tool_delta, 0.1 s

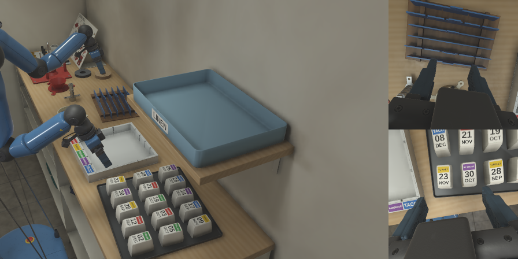R -300 912 1203, 34 92 19, 48 0 -87, 94. L -462 896 1975, 27 96 11, 39 0 -92, 55. Base. Camera 1141, 3 54 84, 100 -6 0

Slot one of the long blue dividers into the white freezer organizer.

R498500498500500500500 L498500498500500500500 B515498508
